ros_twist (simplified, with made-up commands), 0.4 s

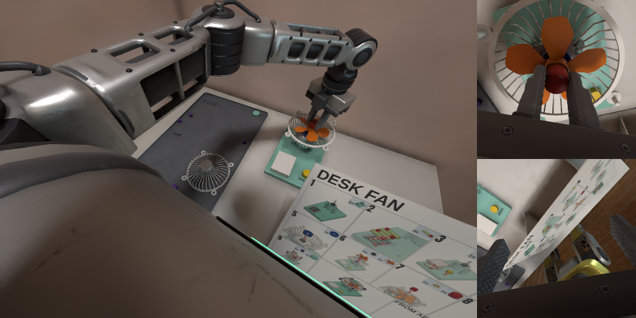R 325 -270 456, 0 0 -100, -58 -82 0, 110. L 549 29 146, 0 0 -100, -44 -90 0, 24. Base. Head 32 57. Camera 100 37 512, 46 29 -84, 53 -85 0

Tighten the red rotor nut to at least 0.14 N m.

right_twist: {linear: {x: 0.000, y: 0.000, z: 0.000}, angular: {x: 0.00, y: 0.00, z: 0.00}}
right_gripper: {position: 0.110}
left_twist: {linear: {x: 0.002, y: 0.001, z: 0.000}, angular: {x: 0.00, y: 0.00, z: -2.20}}
left_gripper: {position: 0.000}
cmd_vel: {linear: {x: 0.000, y: 0.000}, angular: {z: 0.000}}
head: {pan: 0.00, tilt: 0.00}
